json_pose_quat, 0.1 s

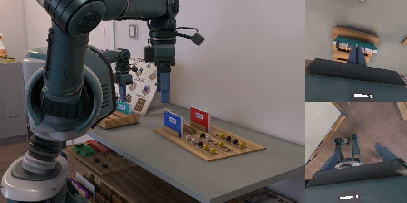R 290 -200 338, 0 0 -100, 0 -100 0, 110. L 178 717 115, -1 0 -100, 51 -86 -1, 3. Base. Camera 203 -1163 546, 6 97 -23, 100 -6 0
{"right": {"position": [0.290, -0.200, 0.338], "rotation": [0.001, -1.000, 0.001, 0.000], "gripper": 0.110}, "left": {"position": [0.178, 0.717, 0.115], "rotation": [0.003, -0.964, -0.266, 0.003], "gripper": 0.003}, "base": [0.000, 0.000, 0.000]}

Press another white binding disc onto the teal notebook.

{"left": {"position": [0.178, 0.717, 0.116], "gripper": 0.000}}
